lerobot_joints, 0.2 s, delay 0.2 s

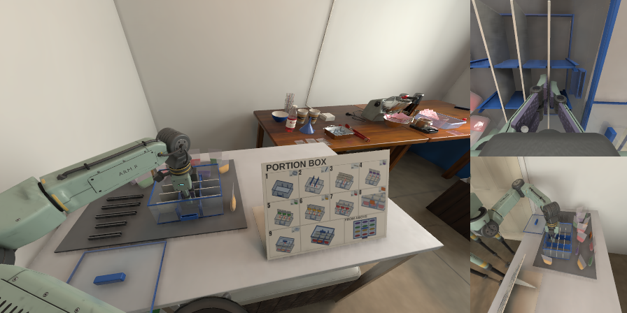R joints -62 106 84 118 -107 -88 43, 643 5 70, 0 0 -100, -98 17 0, 2. Torso joints 619. Base. Camera 238 -30 543, 75 -27 -60, -34 -94 0
{"j1.pos": -61.9, "j2.pos": 105.6, "j3.pos": 83.7, "j4.pos": 118.3, "j5.pos": -106.8, "j6.pos": -88.1, "j7.pos": 43.0, "grip.pos": 2, "t1.pos": 619.0, "forward.pos": 0.0, "left.pos": 0.0, "turn_left.pos": 0.0}

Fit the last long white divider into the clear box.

{"j1.pos": -61.9, "j2.pos": 105.6, "j3.pos": 83.6, "j4.pos": 118.3, "j5.pos": -106.8, "j6.pos": -88.1, "j7.pos": 43.0, "grip.pos": 13, "t1.pos": 619.0, "forward.pos": -0.2, "left.pos": 0.0, "turn_left.pos": 0.0}
